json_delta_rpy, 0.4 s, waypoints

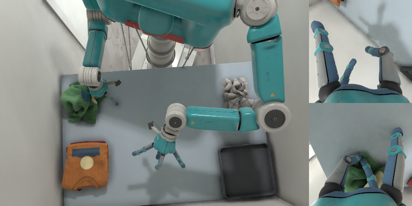R 355 -165 814, 10 6 -99, 94 -34 8, 0, tips 0 -6 124, 85 0 118, 0 7 124, -85 0 117. L 548 161 987, 79 -2 -62, -62 -14 -78, 34, tips 0 24 123, 92 0 112, 0 -24 123, -96 0 109. Base. Camera 463 119 1932, -12 -4 -99, -32 95 0

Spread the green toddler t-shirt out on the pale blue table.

{"right": {"position": {"x": -0.3, "y": 4.5, "z": 6.7}, "rotation": {"roll": 0.1, "pitch": -3.7, "yaw": 3.2}, "thumb": {"thumb_x": 0.0, "thumb_y": 35.3, "thumb_z": -32.7}, "index": {"index_x": -6.8, "index_y": 0.0, "index_z": 2.9}, "middle": {"middle_x": 0.0, "middle_y": -43.9, "middle_z": -51.7}, "ring": {"ring_x": 6.0, "ring_y": 0.0, "ring_z": 3.0}}, "left": {"position": {"x": 0.4, "y": -0.1, "z": -0.2}, "thumb": {"thumb_x": 0.0, "thumb_y": 0.1, "thumb_z": 0.0}, "index": {"index_x": 3.9, "index_y": 0.0, "index_z": -3.9}, "middle": {"middle_x": 0.0, "middle_y": -0.1, "middle_z": 0.0}, "ring": {"ring_x": -0.4, "ring_y": 0.0, "ring_z": -0.1}}}
